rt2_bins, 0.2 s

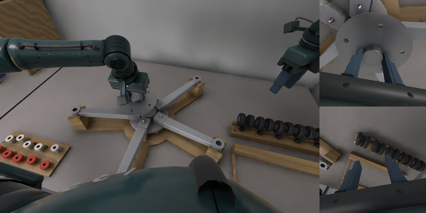R 517 -241 236, -1 -1 -100, 61 -79 0, 48. L 450 201 143, 28 1 -96, -3 100 0, 39. Base. Head 15 49. Camera 105 20 527, 63 17 -76, 26 -97 0

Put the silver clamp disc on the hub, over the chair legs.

0 128 128 128 128 128 128 143 123 105 121 127 128 120 191 128 128 128 128 128
